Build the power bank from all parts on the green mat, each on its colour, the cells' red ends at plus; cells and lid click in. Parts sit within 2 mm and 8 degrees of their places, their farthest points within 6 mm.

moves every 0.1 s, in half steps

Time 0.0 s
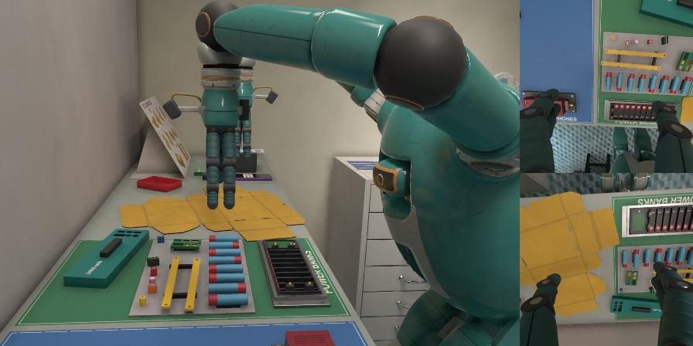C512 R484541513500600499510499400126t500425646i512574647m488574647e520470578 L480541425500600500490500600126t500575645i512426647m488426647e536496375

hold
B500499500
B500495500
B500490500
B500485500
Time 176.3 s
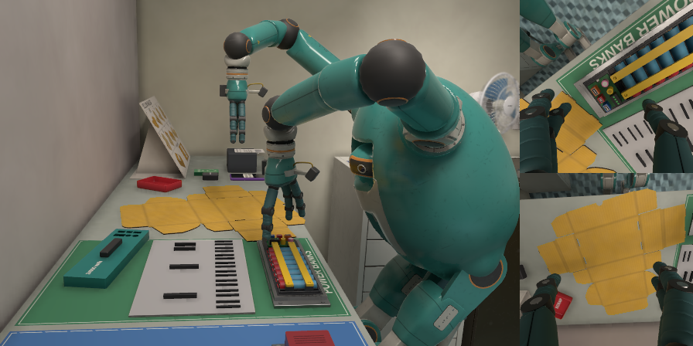C512 R480541570500600499510499400126t500425646i512574647m488574647e515471635 L508577489504600506449507414121t500567648i512421645m488436649e543498423

Lt500514496i500506502m500486496
Lt500506498
hold
B504500500
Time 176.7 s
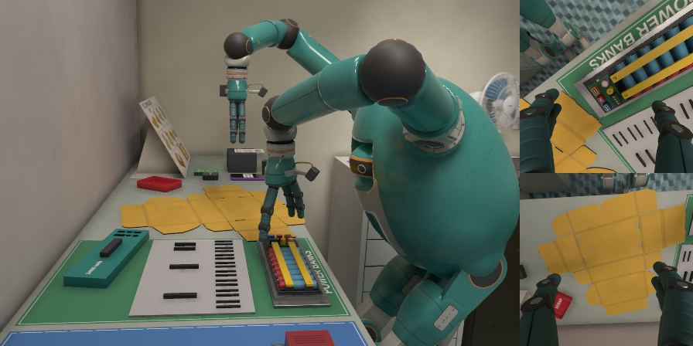C512 R480541570500600499510499400126t500425646i512574647m488574647e515471635 L508577489504600506449507414126t500575646i512426647m488426647e543498423

B516500500
B528500500
B532500500
B526500500
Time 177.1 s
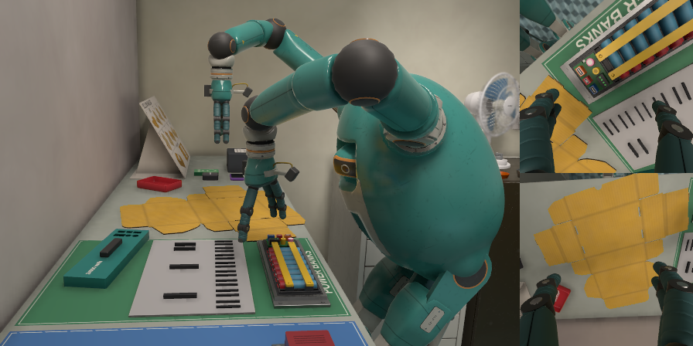C512 R467542569500600499510499400126t500425646i512574647m488574647e505470634 L496578488504600506449507414126t500575645i512426647m488426647e533498422

hold
hold
hold
hold
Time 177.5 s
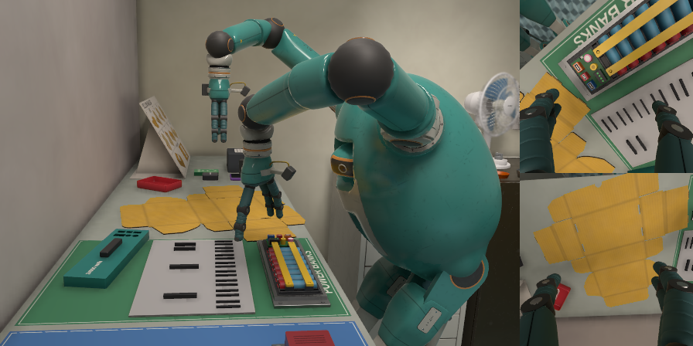C512 R468541569500600499510499400126t500425646i512574647m488574647e503470634 L496577488504600506449507414126t500575645i512426647m488426647e530498422

hold
hold
hold
L479500495500510500500t500498500i500502500m500502500
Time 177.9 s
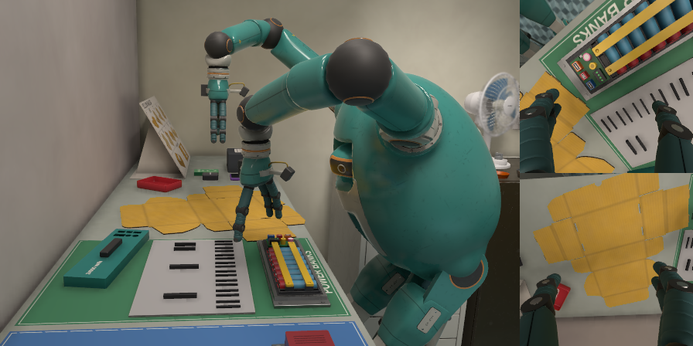C512 R467541569500600499510499400126t500425646i512574647m488574647e503471634 L495577487504600506448507415126t500575645i512426647m488426647e530498422

L448504489499522501500t500490500i500510500m500510500
L418508485499534501500t500488500i500512500m500512500
L398508482497544503500t500489500i500511500m500511500
L391506480497548503500t500492500i500510500m500511500
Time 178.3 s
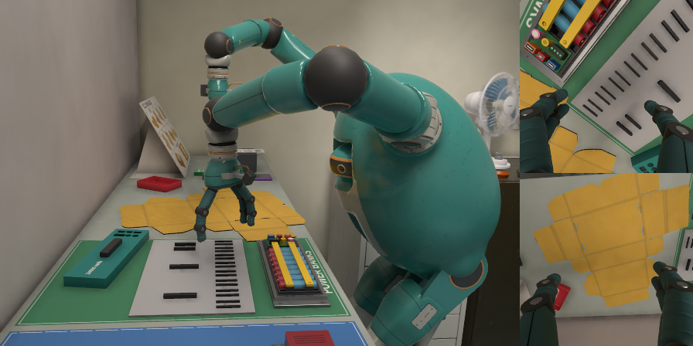C512 R467541569500600499510499400126t500425646i512574647m488574647e503471634 L476578484504600503426505433106t500563646i512439647m488439647e523501426

L390506479497548503500t500493500i500511500m500511500e449510542
L390508479499548504500t500494500i500511500m500511500
L389506480499548504500t500494500i500510500m500511500
L390508479499548504500t500494500i500511498m500511496
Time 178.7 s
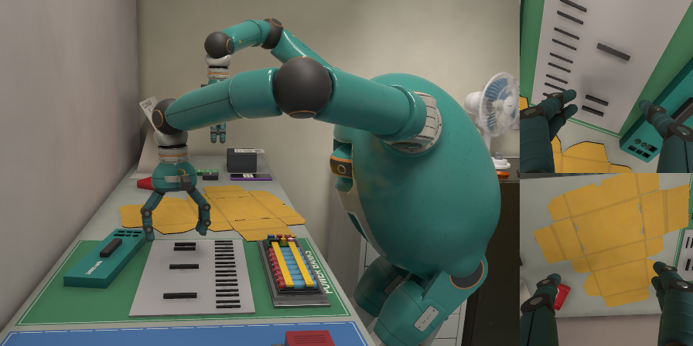C512 R467541569500600499510499400126t500425646i512574647m488574647e503471634 L451580480504600502407504464086t500555646i512451647m488452647e511505436

L391508480498548507500t500493499i500511493m500511492
L397508480498546507500t500492499i500512488m500513486
L403506480499542504500t500491497i500512486m500512487
L417508483499536504500t500491494i500511489m500511491
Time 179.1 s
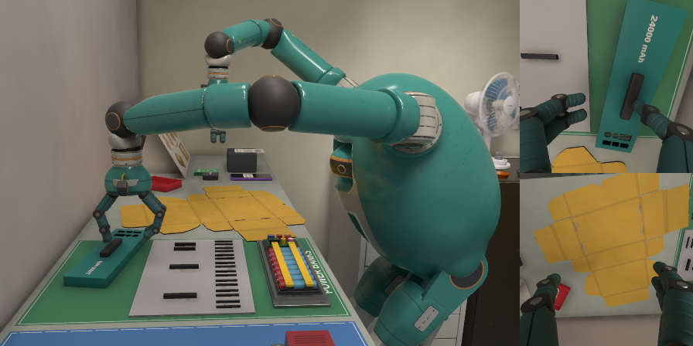C512 R467541569500600499510499400126t500425646i512574647m488574647e503471634 L429581476501600501400501496060t500545644i512467634m488469633e500512449

L432510488499530504500t500491491i500510494m500510496
L458506491500518503500t500489488i500509498m500506499
L483502497500508503500t500489489i500505500m500505500
Lt500491493i500504500m500503500
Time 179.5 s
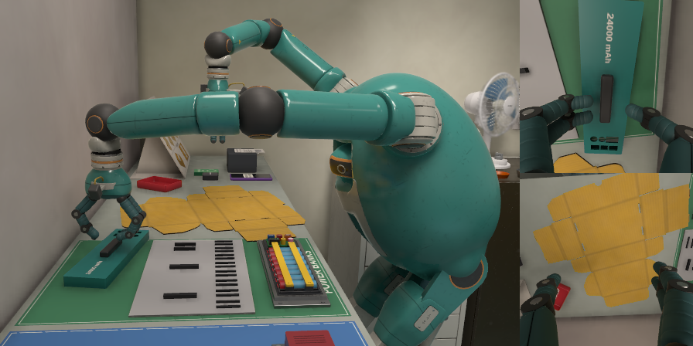C512 R467541569500600499510499400126t500425646i512574647m488574647e503471634 L422583474500600501400500508038t500532631i512476631m488476631e495517460

Lt500493497
Lt500494500
Lt500495500
Lt500496500
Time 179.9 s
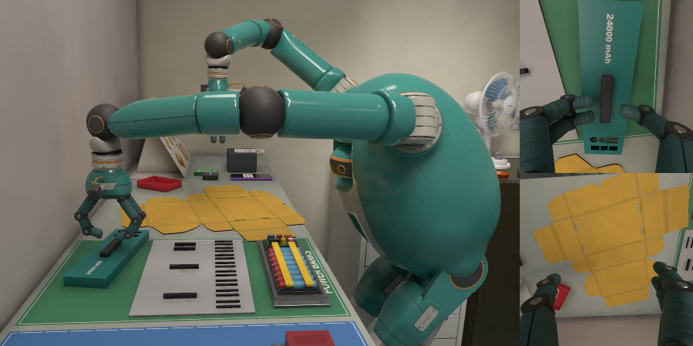C512 R467541569500600499510499400126t500425646i512574647m488574647e503471634 L422583474499600501400499508030t500525630i512478630m488478631e495517459

hold
hold
hold
L500512500
L500522500499500499500
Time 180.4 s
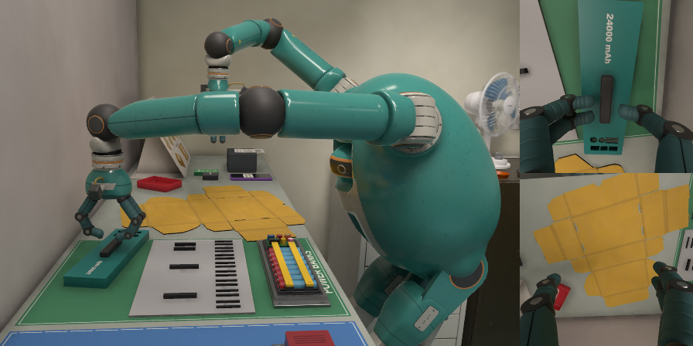C512 R467541569500600499510499400126t500425646i512574647m488574647e503471634 L422583474499600501400499508028t500523629i512478630m488478631e495517459

L500526500
L500520500
L501516499
L503510500
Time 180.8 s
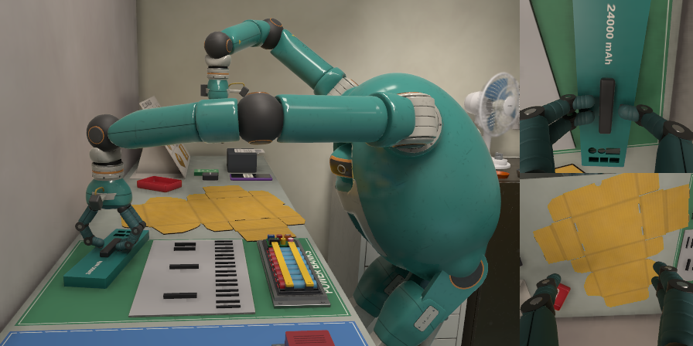C512 R467541569500600499510499400126t500425646i512574647m488574647e503471634 L422588474500600500400500508028t500523629i512478630m488478631e495520460

hold
hold
hold
Lt500496500i500505500m500505500
hold
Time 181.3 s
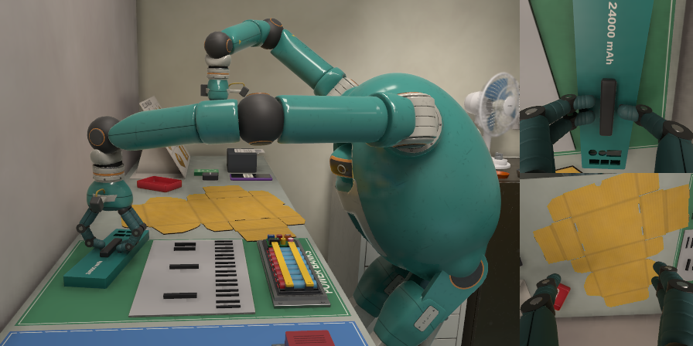C512 R467541569500600499510499400126t500425646i512574647m488574647e503471634 L422589474500600500400500508025t500522630i512480631m488479631e495520460

Li500505500m500505500
Lt500497500i500505500m500505500
Lt500497500i500505500m500505500
Lt500497500i500505500m500505500
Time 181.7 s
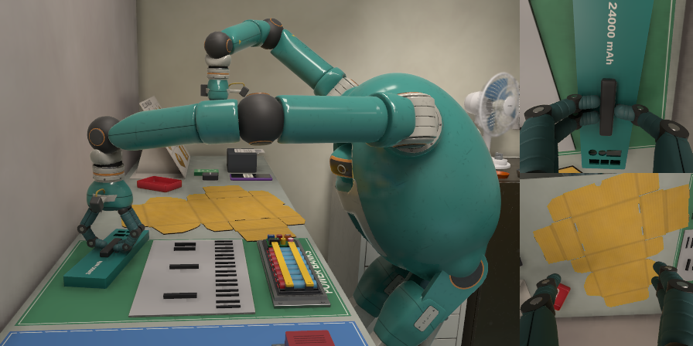C512 R467541569500600499510499400126t500425646i512574647m488574647e503471634 L422589474500600500400500508016t500518630i512485631m488485631e495520460

Lt500499500i500502500m500505500
Lt500497497i500503498m500503498
Lt500489493i500509495m500509495
Lt500481487i500515491m500514491
L500498500t500480487i500516490m500515490
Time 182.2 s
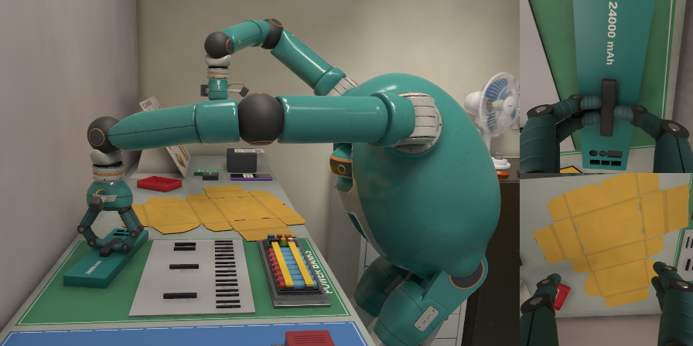C512 R467541569500600499510499400126t500425646i512574647m488574647e503471634 L422589474500600500400500508012t500517629i512487630m488487630e495520460

L500494500t500480487i500517490m500517490
L500486500
L500478500t500480487
L503470500
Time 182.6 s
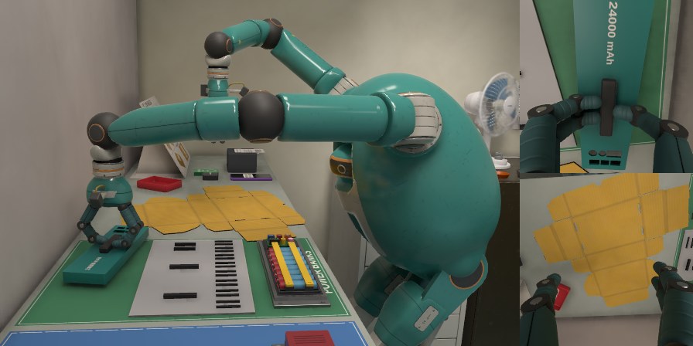C512 R467541569500600499510499400126t500425646i512574647m488574647e503471634 L422586474500600500400500508012t500516629i512487630m488487630e495519460

L506464500
L524458499500498500500
L552456494500496500500
L577460490500494500500e549450419
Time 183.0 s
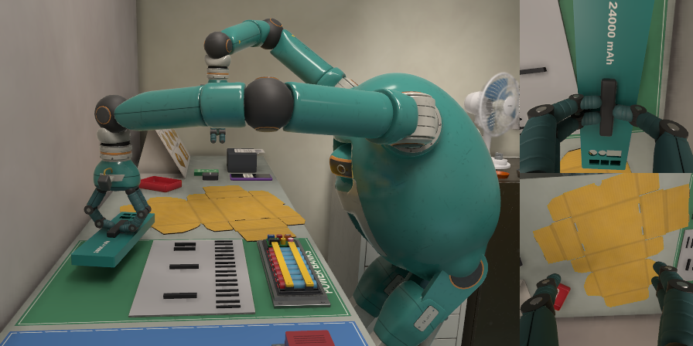C512 R467541569500600499510499400126t500425646i512574647m488574647e503471634 L428577474499600500400499506012t500516629i512487630m488487630e500512451

L595478488501494499500e560456416
L606490489501494499500
L610500487501492499500
L609500489500492500500
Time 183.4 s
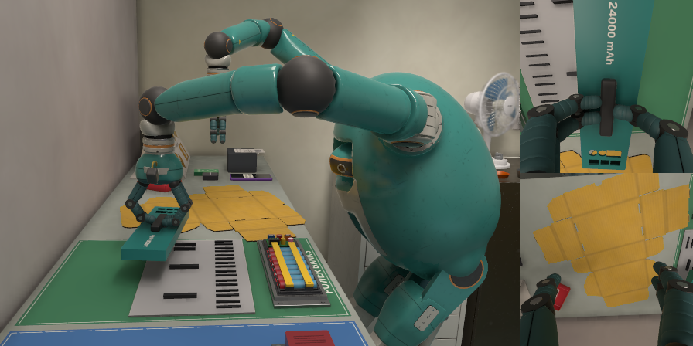C512 R467541569500600499510499400126t500425646i512574647m488574647e503470634 L450574471499600500400499501012t500516629i512487630m488487630e514504433

L610500487500494500500
L608500487501494499500
L608502487500492497500
L610502487500492497500
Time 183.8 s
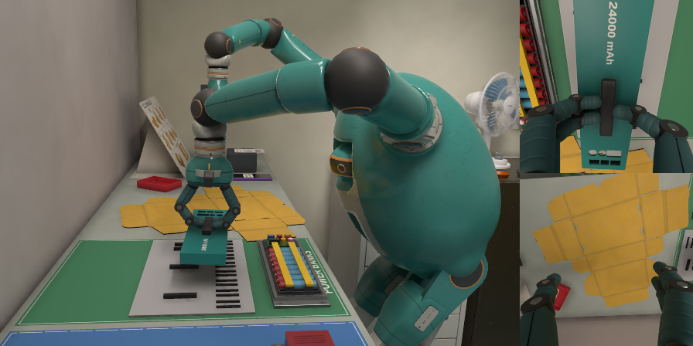C512 R467541569500600499510499400126t500425646i512574647m488574647e503470634 L475574468499600500400499495012t500516629i512487630m488487630e531501420

L608500487501494499500
L601502489501494499500
L578504491
L548504495499496499500
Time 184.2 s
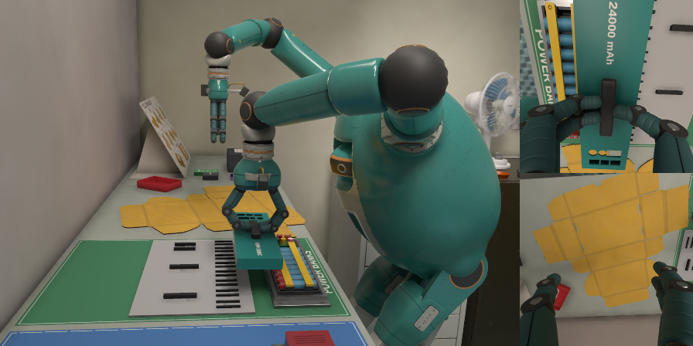C512 R467541569500600499510499400126t500425646i512574647m488574647e503470634 L496575465499600500400499491012t500516629i512487630m488487630e548501413

L521504499
L506502500501500499500
hold
hold
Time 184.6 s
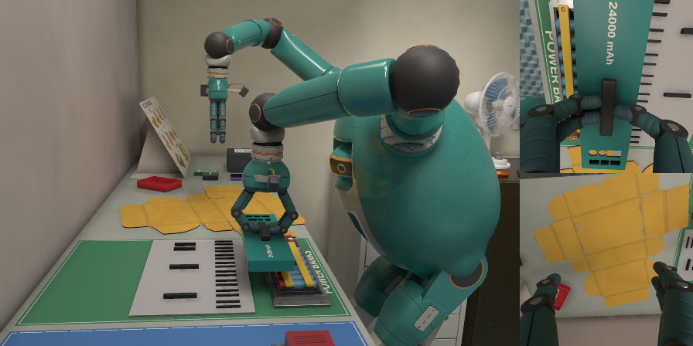C512 R467541569500600499510499400126t500425646i512574647m488574647e503470634 L499575465499600500400499490012t500516629i512487630m488487630e550501412

B497500500
B487501500
B474503500
B467504500
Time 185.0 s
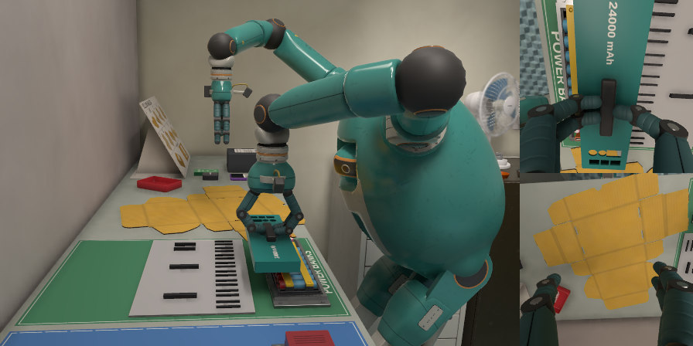C512 R472542569500600499510499400126t500425646i512574647m488574647e508470634 L503576465500600500400500490012t500516629i512487630m488487630e556501412

L507496499 B472503500
hold
hold
hold
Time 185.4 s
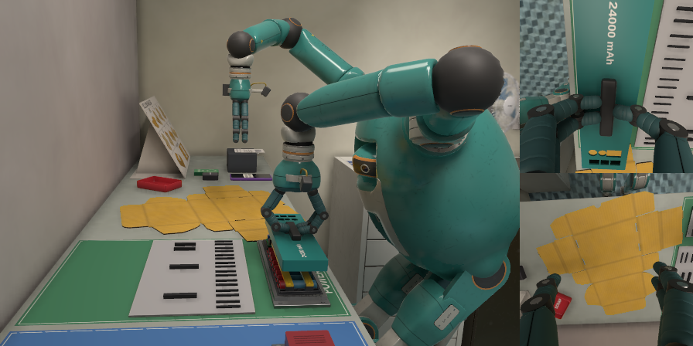C512 R481541569499600499510499400126t500425646i512574647m488574647e516470634 L512575465499600500400499490012t500516629i512487630m488487630e564501412

hold
hold
hold
hold
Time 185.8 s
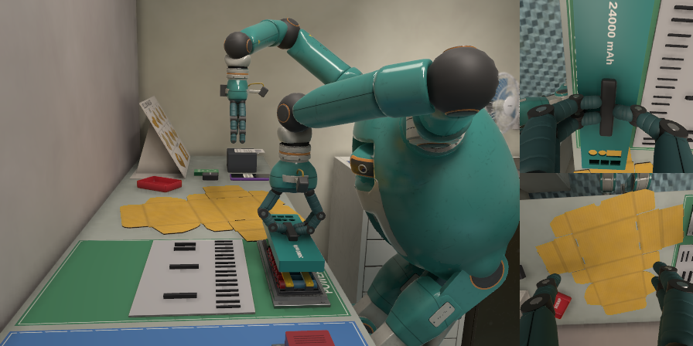C512 R480541569500600499510499400126t500425646i512574647m488574647e515470634 L511575465499600500400499490012t500516629i512487630m488487630e563501412

hold
hold
hold
L500508500500500497500
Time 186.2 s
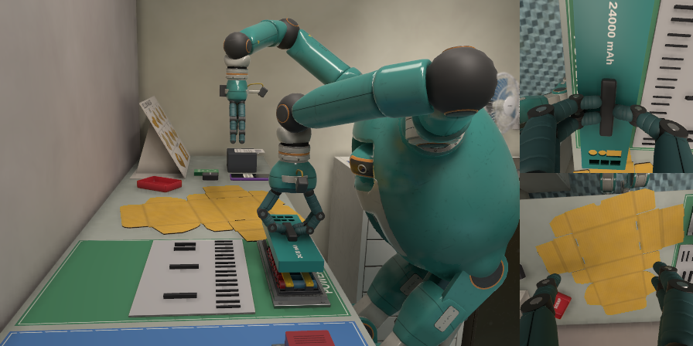C512 R480541569500600499510499400126t500425646i512574647m488574647e515470634 L511575465499600500400499490012t500516629i512487630m488487630e563501412

L500520500500500494500
L501526499
L501526499
L500524500i500518490m500518489
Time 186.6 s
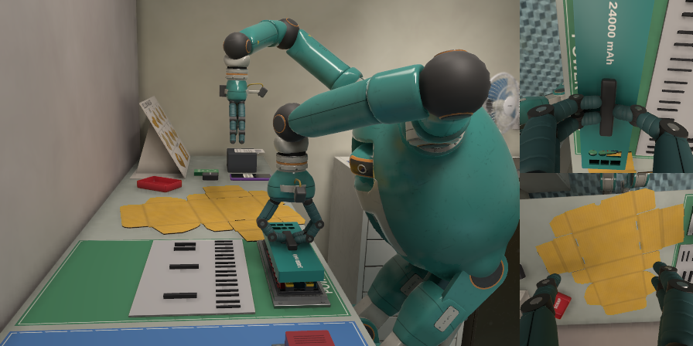C512 R480541569500600499510499400126t500425646i512574647m488574647e515470634 L511580464502600500400502490012t500516629i512487630m488487630e561502413

L500520500
L500516500
L500510500
hold
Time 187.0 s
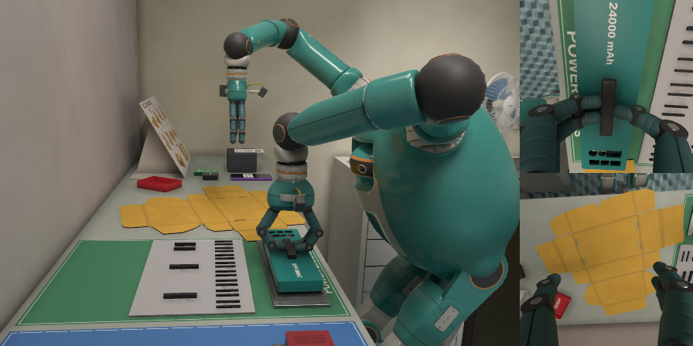C512 R480541569500600499510499400126t500425646i512574647m488574647e515470634 L511584464502600500400502490012t500516629i512487630m488487630e560503413

hold
hold
L500502500
L499506501499500499500
L499508501
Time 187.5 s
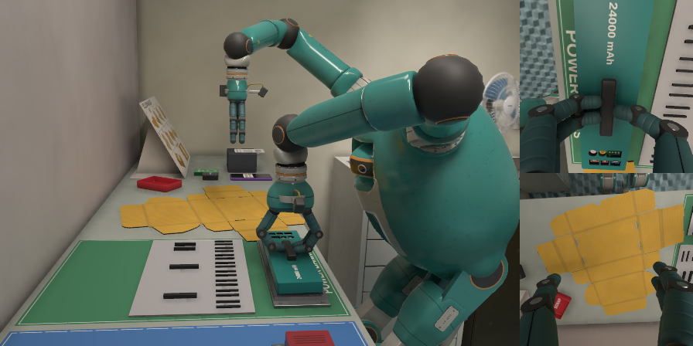C512 R480541569500600499510499400126t500425646i512574647m488574647e515470634 L511585465502600500400502490012t500516629i512487630m488487630e559503413

L500508500
hold
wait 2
L501510499
L501514499
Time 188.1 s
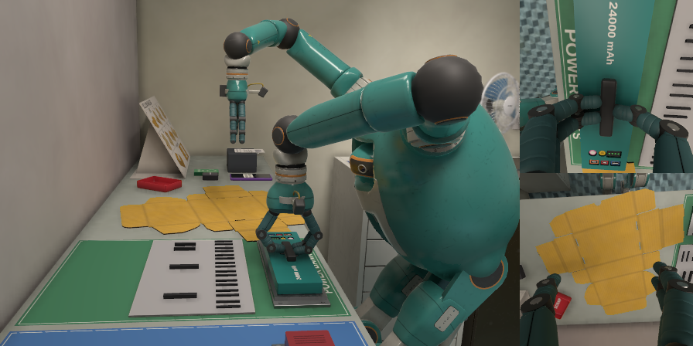C512 R480541569500600499510499400126t500425646i512574647m488574647e515470634 L511585465502600500400502490012t500516629i512487630m488487630e559504413

L501518499
L501524499
L501526499
L501528499
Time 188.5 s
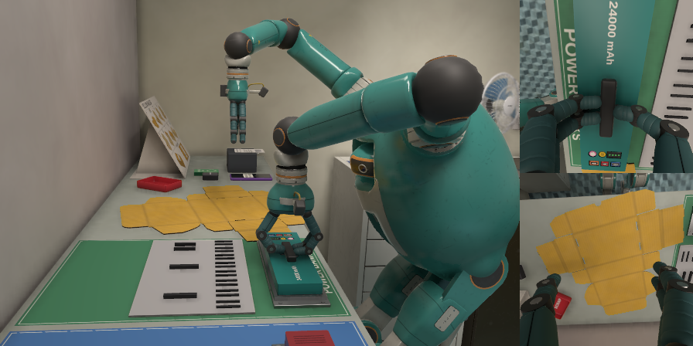C512 R480541569500600499510499400126t500425646i512574647m488574647e515470634 L511586465501600499400501490012t500516628i512487629m488487629e559504413

hold
hold
L501516499
L501508499
L501502499
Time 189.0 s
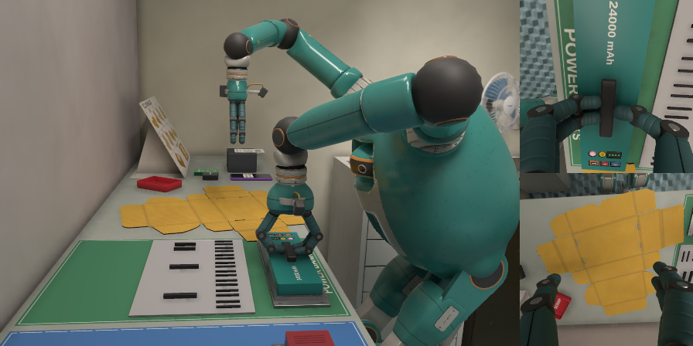C512 R480542569500600499510499400126t500425646i512574647m488574647e515470634 L511586465502600500400502490012t500516628i512487630m488487630e559504413

L501498499
L500496500
hold
L500498500
hold
Lt500484490i500514492m500514492
Lt500494497i500505498m500505498
Lt500501500i500499500m500499500
Lt500502500i500498500m500498500
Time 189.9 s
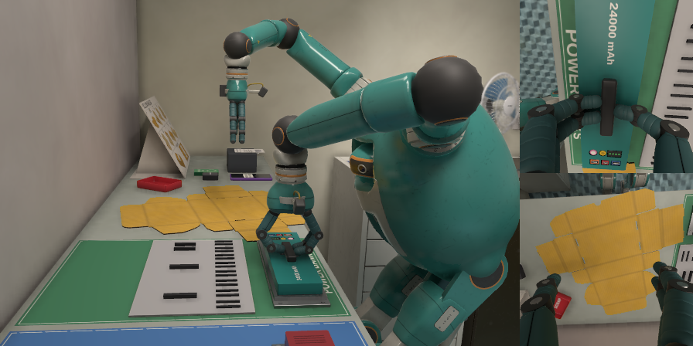C512 R480541569500600499510499400126t500425646i512574647m488574647e515470634 L511585465502600499400502490014t500518629i512486631m488486631e559504413

Lt500503500i500497500m500497500
Lt500504500i500496500m500496500
Lt500508500i500491500m500491500
Lt500505500i500493500m500493500
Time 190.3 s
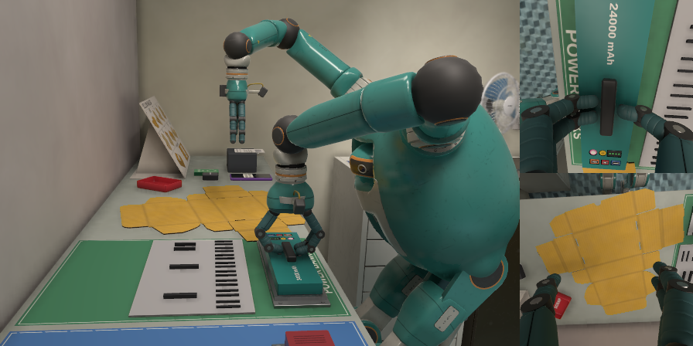C512 R480541569500600499510499400126t500425646i512574647m488574647e515470634 L511585465502600500400502490026t500524629i512480631m488480631e559504413

Lt500502500
hold
hold
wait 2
L500494500
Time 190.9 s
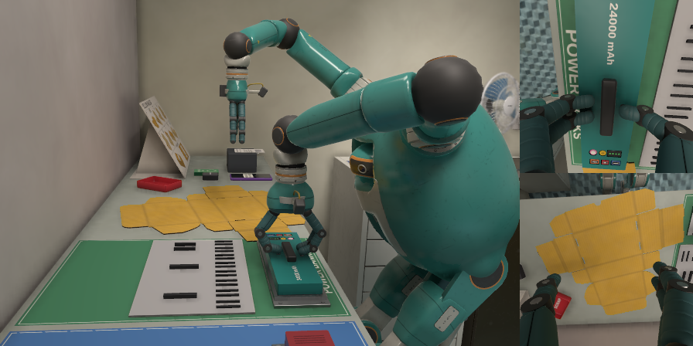C512 R480541569500600499510499400126t500425646i512574647m488574647e515470634 L511585465502600500401502490030t500524629i512477631m488477631e559504413

L500484500
L500468500
L500454500
L489444500
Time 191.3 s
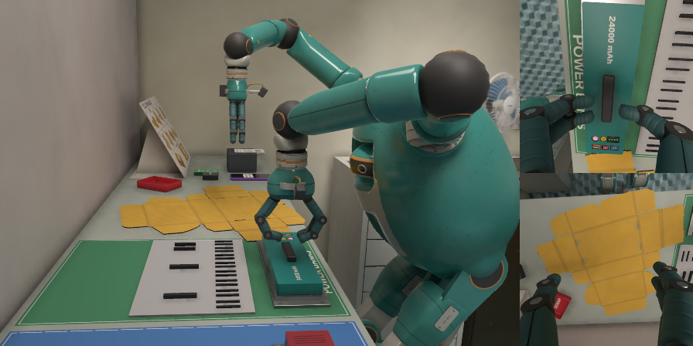C512 R480541569500600499510499400126t500425646i512574647m488574647e515470634 L511577465502600500400502490030t500524629i512477631m488477631e561502413

L479440498
L482452498
L490472498
L496488499
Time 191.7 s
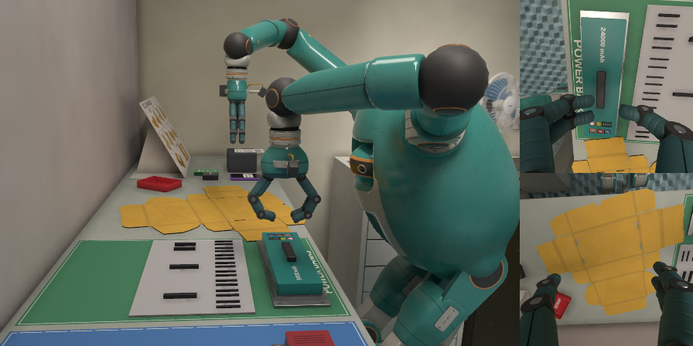C512 R480541569500600499510499400126t500425646i512574647m488574647e515470634 L508568464502600500400502490030t500524629i512477631m488477631e561500413

L499496501
hold
hold
hold
